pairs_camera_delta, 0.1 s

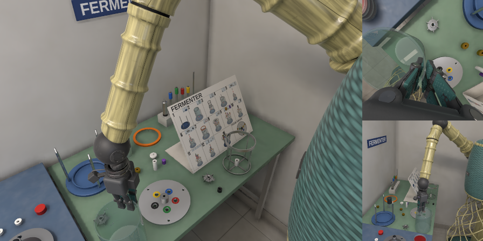R -163 248 731, 3 80 60, 24 -59 77, 8. Base. Camera 784, -2 -80 -59

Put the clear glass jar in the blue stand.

position x=-15 y=-42 z=-10 rotation rx=-0.3 ry=-1.1 rz=-0.6 grip=-8 | base forward=+0 left=+0 turn_left=+0.0
